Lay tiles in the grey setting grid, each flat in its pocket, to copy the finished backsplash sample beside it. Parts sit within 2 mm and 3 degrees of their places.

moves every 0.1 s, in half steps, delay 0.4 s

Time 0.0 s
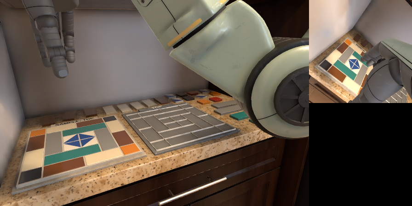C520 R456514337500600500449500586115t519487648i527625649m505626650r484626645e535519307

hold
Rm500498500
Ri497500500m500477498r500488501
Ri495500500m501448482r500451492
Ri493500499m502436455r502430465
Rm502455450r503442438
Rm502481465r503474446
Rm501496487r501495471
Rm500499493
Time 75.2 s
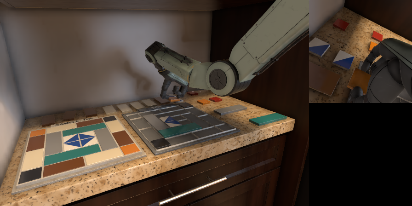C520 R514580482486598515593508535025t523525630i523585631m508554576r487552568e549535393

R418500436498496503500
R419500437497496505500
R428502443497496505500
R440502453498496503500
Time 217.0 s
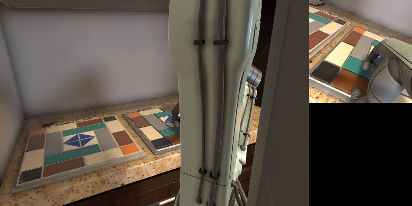C520 R516581403469595491454493589031t522521631i522591632m508552588r487549578e519576317

R399498533504470495500
R398498535506470496500
R398500535505470498500
R398500535505470498500
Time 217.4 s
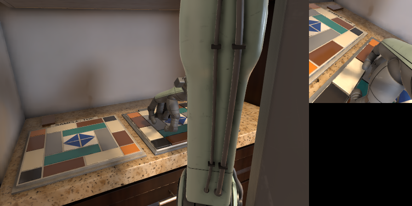C520 R495580410477596486436495576031t522521631i522591633m508553589r487548580e520575327

R400498536506470496500
R401498534506470496500
R399500533507470499500
R398500535507470499500
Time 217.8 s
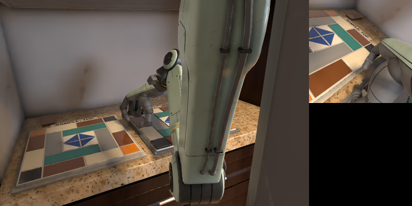C520 R473580417484597484419496559031t522521631i522591633m508553589r487548580e516573340

R400500536508470497500
R399498533508470497500
R399498533507470499500
R401498534509470500500
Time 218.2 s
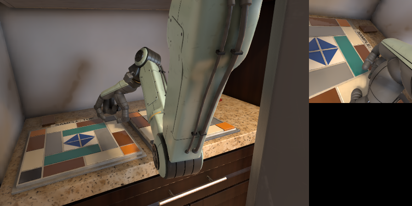C520 R451580425491599485408498538031t522521631i522591633m508553589r487548580e507567354

R403496535509472500500
R408496533508472502500
R419496529508476502500
R435496524506480501500
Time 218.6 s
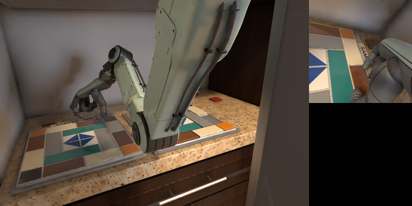C520 R429580432497599489401499515031t522521631i522591633m508553589r487548580e494558368

R454498517504486500500
R470498512504492502500
R484498506504496502500
hold
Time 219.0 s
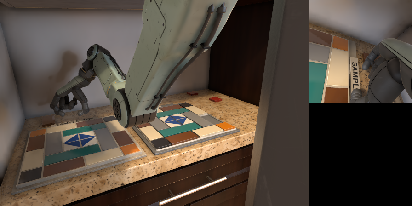C520 R411579438500600492400499495031t522521631i522591633m508553589r487548580e482546378

hold
hold
hold
hold
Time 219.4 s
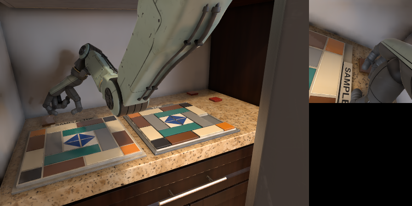C520 R406579440500600494400499491031t522521631i522591633m508553589r487548580e479543380

hold
Re499504502
Re498510504
Re497516505
R500498500e496520507
Re496522507
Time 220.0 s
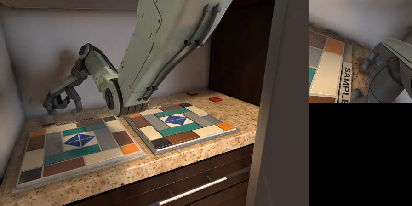C520 R406579440500600494400499491031t522521631i522591633m508553589r487548580e479543380

Re496524509
R500498500e495526511
Re495526511
Re495524511
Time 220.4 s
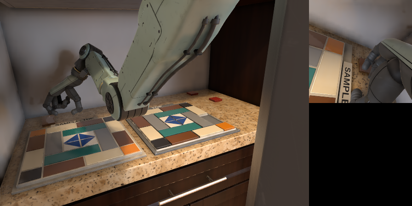C520 R406579440499600495400499491031t522521631i522591633m508553589r487548580e479548381

Re495524511
Re495524511
Re495524511
R500500500e495522511
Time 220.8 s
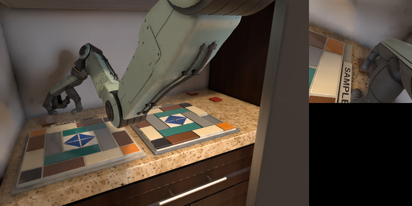C520 R406579440499600495400499491031t522521631i522591633m508553589r487548580e478554383

Re496520509
Re496516507
R500500500e496510507
Re498506504
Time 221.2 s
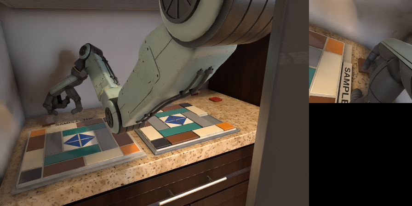C520 R406579440499600495400499491031t522521631i522591633m508553589r487548580e476559385

R500502500
hold
hold
hold
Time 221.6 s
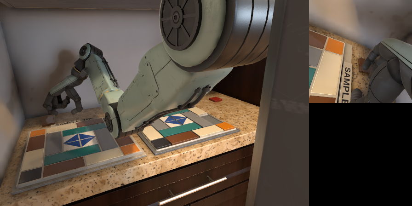C520 R406579440499600495400499491031t522521631i522591633m508553589r487548580e476562386

R491502505500496500500
R480504508502494501500
R466506510502490501500
R455506514503486499500
R445502518504484500500
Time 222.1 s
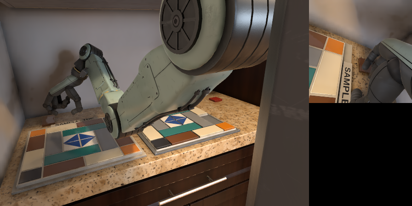C520 R406579440500600494400499491031t522521631i522591633m508553589r487548580e475561386

R442500518506482501500
R447502518506482501500
R452506517504486502500
R463508513504490502500
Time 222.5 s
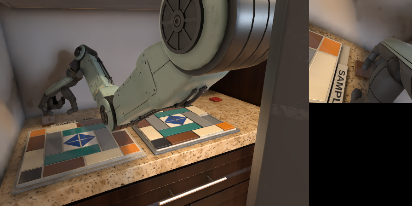C520 R398580443500600496402500482031t522521631i522591633m508553589r487548580e469552389

R476510508504492502500
R488508505
hold
hold
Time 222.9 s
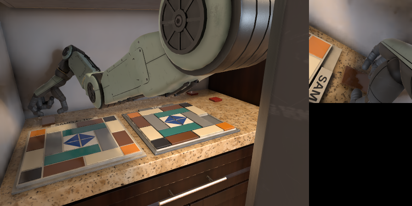C520 R386581447501600498405500470031t522521631i522591633m508553589r487548580e462536393

hold
R500514500502500501500
R500526500502498501500
R500526500
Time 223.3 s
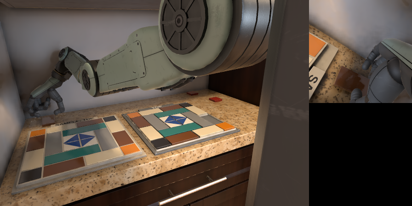C520 R384582448500600499405500467031t522521631i522591633m508553589r487548580e461533394

R500518500t500502498i500498498
R500510500t501505498i501495498
R500506500
Ri500496499
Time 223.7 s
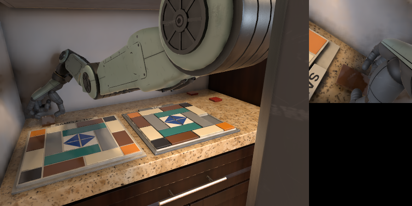C520 R384586448500600500406500467031t522521631i522591633m508553589r487548580e461534394

Rt500498501i500499500
Rt499501501i500496499m500500499r500500499
Rm500500497r500500497
Rt500504498i501495499m500500496
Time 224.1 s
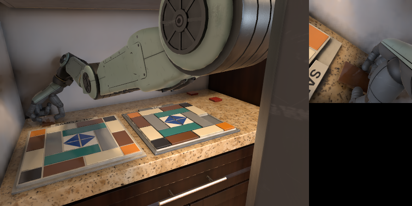C520 R384588448500600500406500467026t522525629i522587631m508553589r487548580e462535394

Ri501494499r500500497
R500500500m500500498r500501497
R501490498m500500498
R503480499t501505499i501493498m500500497r500501498
R513472500500508500500t500506498i501492497r500501498
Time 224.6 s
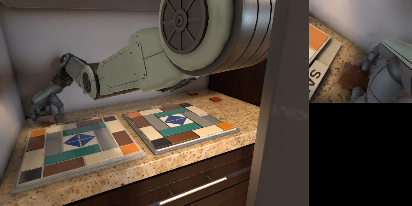C520 R384588448500600500406500467026t522525629i522587631m508553585r487548577e461535394

R525468499500514500500
R535474497499518497500t500508498i501491497m500500498r500500498
R542482496499524497500
R546492496498526499500t500509497i501490496m500501497r500500498
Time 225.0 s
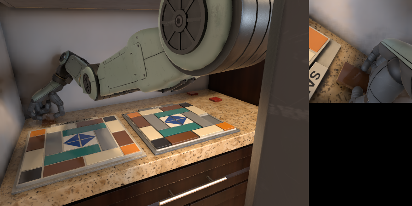C520 R385585448500600500405500469025t522525629i522586631m508553582r487550574e463538393

R553486497498528499500
R560474496499532497500t500510496i502489496m500500498r500501498
R561468494499534497500
R555472496499530497500t500511496i502488495m500500498r500501498
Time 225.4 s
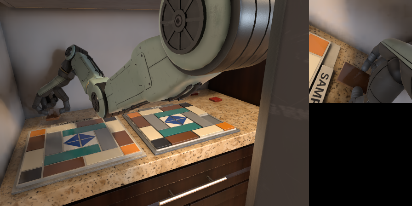C520 R394580447500600500401500486025t522525630i522586631m508553580r487550571e469552389

R541478498499522497500
R528484498497514496500
R516490499498510499500
hold
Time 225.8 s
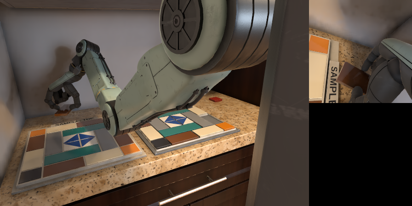C520 R407574446501600500401501510025t522525629i522586631m508553578r487551569e475562386

hold
hold
R500500500
Rm500501499r500501499
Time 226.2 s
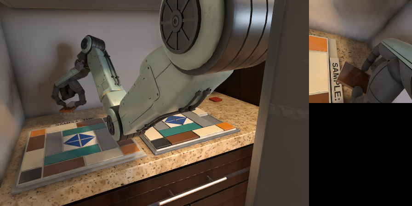C520 R411572446501600499402501519025t522525629i522586631m508554577r487551569e477564385

Re500494500
Re502490496
Re503488495
R500502500e504488493
Re504484493
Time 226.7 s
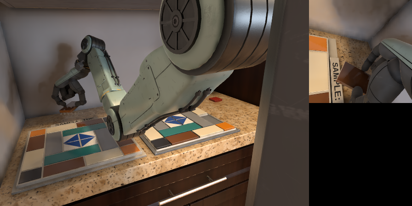C520 R411572446502600499402502518026t522525629i522586631m508554576r486552568e477563385

Re504482491
Re505480489
Re505478489
Re506476487
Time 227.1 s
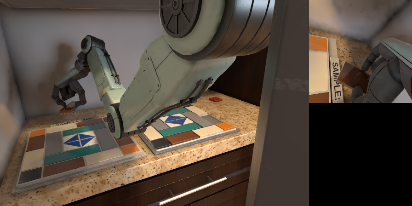C520 R411572446502600499402502518026t522525629i522586631m508554576r486552568e478560383

Re506474487
Re506474487
Re505474489
Re505474489
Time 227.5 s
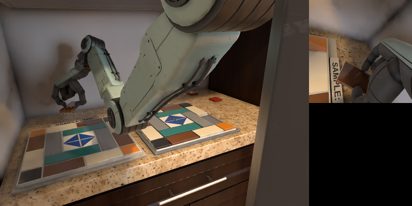C520 R411572446502600499402502518026t522525629i522586631m508554576r486552568e479555381

Re505474489
Re505472489
Re505470489
Re505470489
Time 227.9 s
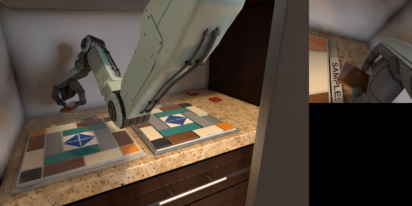C520 R411572446502600499402502518026t522525629i522586631m508554576r486552568e481549378

Re504472491
Re504474493
R501498498e503478495
Re503482495
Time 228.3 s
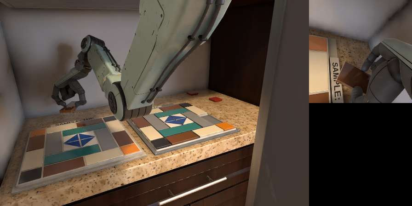C520 R411572446502600499402502518026t522525629i522586631m508554576r486552568e482543376

Re502484496
hold
Re500490500
hold
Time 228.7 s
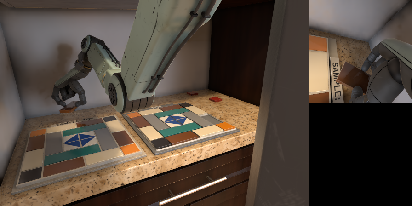C520 R411572446502600499402502518026t522525629i522586631m508554576r486552568e483538375

hold
hold
hold
hold
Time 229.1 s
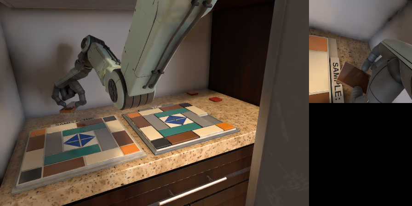C520 R411572446502600499402502518026t522525629i522586631m508554576r486552568e483535374

R512498499500506500500
R528498498500514500500
R546502498499524497500
R560502496499532497500
R574504494498540499500
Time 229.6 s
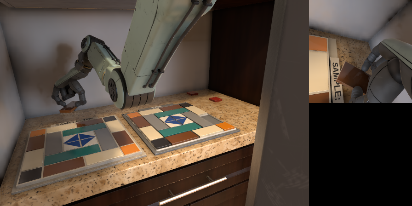C520 R411572446502600499402502519026t522525629i522586631m508554576r486552568e484536374

R583506494498546499500
R588506494497548496500
R589504495497548496500
R589504495497550496500
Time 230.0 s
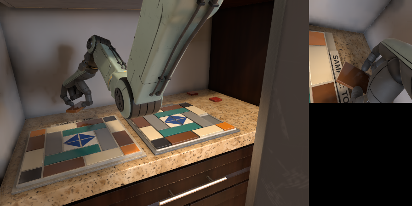C520 R423573445502600498408503539026t522525629i522586631m508554576r486552568e491544366

R589506495497550496500
R589506495497548496500
R591506496496548498500
R591506496496550498500
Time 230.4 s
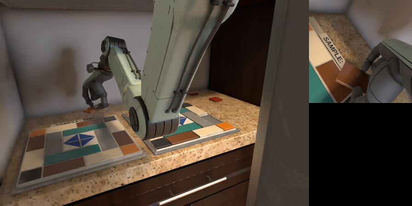C520 R443574444501600496429504570026t522525629i522586631m508554576r486552568e500552356

R589506495497550496500
R589504496497548496500
R591504496498548499500
R591506496498550499500
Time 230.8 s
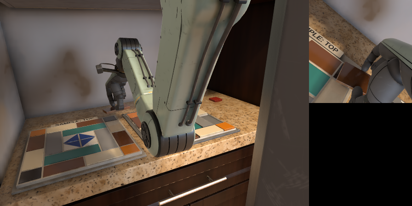C520 R463575442500600493460506592026t522525629i522586631m508554576r486552568e506556348

R591506496496550498500
R591506496496548498500
R591506496498548499500
R591506496498550499500
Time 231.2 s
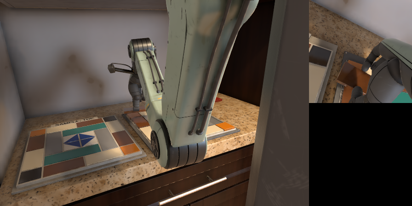C520 R483576441497600492497507600026t522525629i522586631m508554576r486552568e511558342

R591506496496550498500
R592504494496550500500
R591504496497550501500
R591506496498548499500
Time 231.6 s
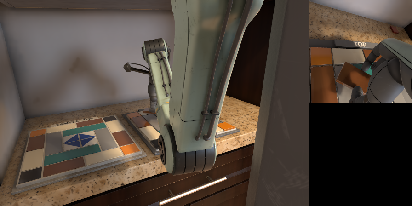C520 R503577440493599493534509593026t522525629i522586631m508554576r486552568e514559340

R592506494498548499500
R592504494498550499500
R589502496500548500500
R578502496500542500500
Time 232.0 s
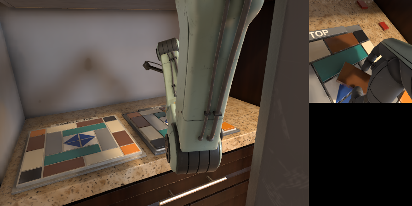C520 R523579439488599495567512573026t522525629i522586631m508554576r486552568e517558341

R564502496498534499500
R546502498498524499500
R527504500498516499500t498511496
R514504498
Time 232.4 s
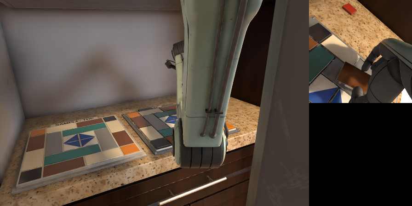C520 R543579438486599499589513544026t522525629i522586631m508554576r486552568e521557345

R504500500500502500500
hold
R500500500501500498500
hold
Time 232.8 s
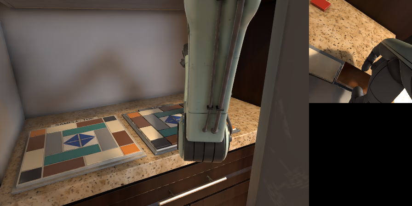C520 R552580437485599501595514529026t522525629i522586631m508554576r486552568e522557347

hold
R498508499500496500500
R498516499500492500500
R498518499
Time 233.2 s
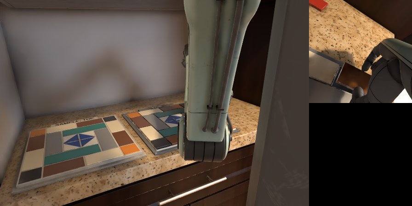C520 R552580437486599501595513528026t521525629i522586631m508554576r486552568e522557347

R498514499
R500510500
R500508500
R500504500t501511496
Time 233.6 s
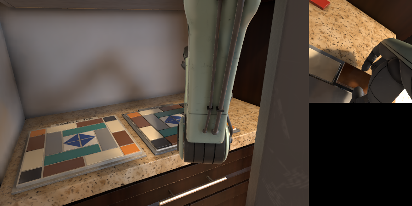C520 R552583437486599500594513532026t521525629i522586631m508554576r486552568e522557345

R499502502
R500502504
R501502507501500498500t501508497i502490497
R500504504505500489500t500503499i501497499
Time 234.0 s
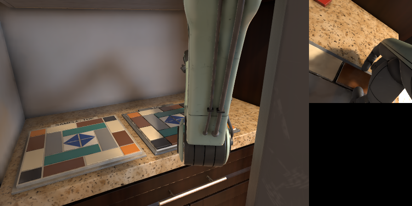C520 R552585437486599501594513532026t521525629i522586631m508554576r486552568e522557344

R497502501510500480500t500499500i500501500
R498500499507500486500
Rt500499500i499502500
Rt500497500i499504500m500499504r500498503
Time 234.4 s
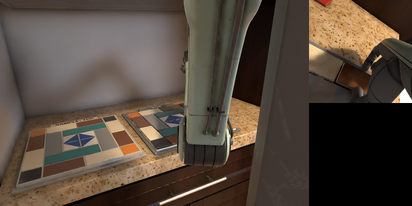C520 R552586438488599501594511532026t521525629i523586631m508554576r486552568e521558343

Rt500497501i499504501m500498508r500497507
R499500497m500498509r500497508
Rm500499508r500499507
Rr500499505
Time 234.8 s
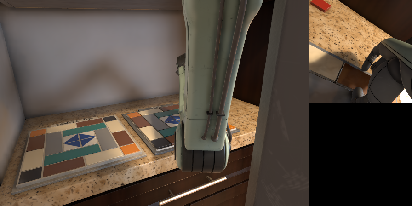C520 R552586438496600505595502532028t521524629i522587631m508554576r486552568e520558341

Rt501500500
R501496498501500498500r500500501
R503488490502500496500t501500501
R505478480504502495500m500500501
